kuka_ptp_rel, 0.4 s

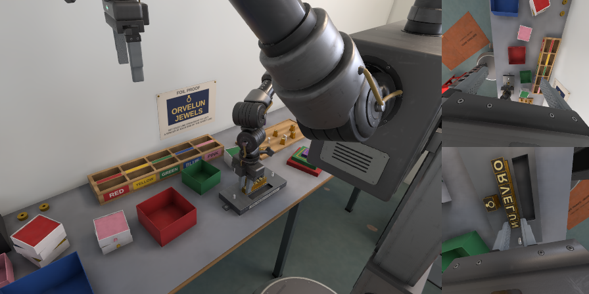R joints 77 -15 -117 87 -66 -12 -73, 365 71 50, 0 0 -100, -100 8 0, 23. L joints 158 40 -144 104 -79 45 -151, 447 402 526, 0 0 -100, 96 -27 0, 110. Torso joints 844. Base. Camera -70 665 703, 57 -60 -55, -70 -71 4

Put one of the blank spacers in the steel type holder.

R: PTP_REL {A1 3.57, A2 8.54, A3 1.49, A4 10.15, A5 -0.91, A6 -0.91, A7 1.61}
R: GRIP(22.0)
L: PTP_REL {A1 -0.13, A2 -0.21, A3 0.11, A4 -0.09, A5 0.04, A6 0.07, A7 0.13}
